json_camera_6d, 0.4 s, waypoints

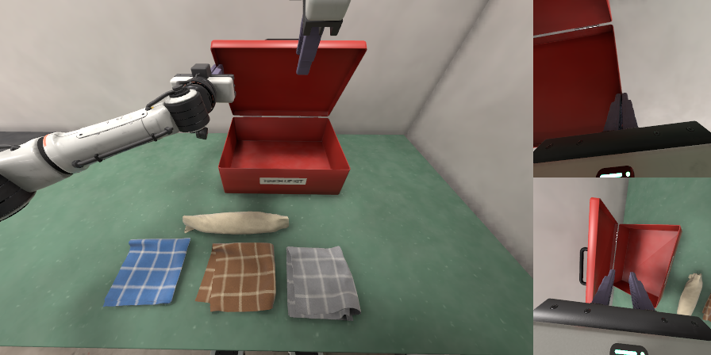R 74 -241 378, 1 12 99, -2 99 -12, 33. L -135 -299 521, 2 -70 72, -100 -2 1, 3. Base. Head 0 46. Camera 1279, 0 -70 -72
{"right": {"position": [0.074, -0.241, 0.378], "rotation": [1.000, 0.015, -0.011, -0.016, 0.992, -0.122], "gripper": 0.033}, "left": {"position": [-0.135, -0.299, 0.521], "rotation": [-0.003, 0.716, 0.698, -1.000, -0.017, 0.013], "gripper": 0.003}, "base": [0.000, 0.000, 0.000], "head": [0.002, 0.799]}

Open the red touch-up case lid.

{"right": {"position": [0.077, -0.177, 0.365], "rotation": [1.000, 0.012, -0.013, -0.016, 0.961, -0.277], "gripper": 0.037}, "left": {"position": [-0.133, -0.324, 0.529], "rotation": [-0.006, 0.700, 0.714, -1.000, -0.023, 0.015], "gripper": 0.004}, "base": [0.000, 0.000, 0.000], "head": [0.003, 0.801]}
